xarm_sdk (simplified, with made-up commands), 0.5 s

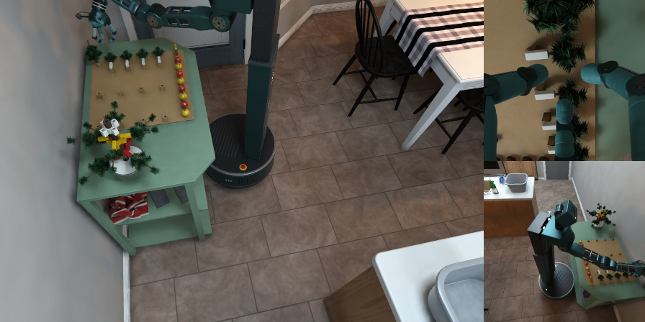R 692 58 981, 7 10 -99, -19 -97 -12, 38, tips 0 -27 152, 24 14 152, -24 14 152. Base. Camera -280 1257 2048, 10 -52 -85, -97 -23 2
arm.set_servo_cartesian([692.0, 58.0, 980.8, -173.3, -2.7, -11.5])
arm.set_gripper_position(219)
arm.move_thumb(0.0, -27.0, 152.1)
arm.move_index(23.9, 13.8, 152.3)
arm.move_middle(-23.8, 13.8, 152.2)
base.move(0.0, 0.0, 0.0)

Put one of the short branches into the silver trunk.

arm.set_servo_cartesian([691.5, 57.8, 946.0, -173.3, -2.7, -11.5])
arm.move_thumb(0.0, -27.1, 152.1)
arm.move_index(24.1, 13.6, 152.2)
arm.move_middle(-24.0, 13.6, 152.2)
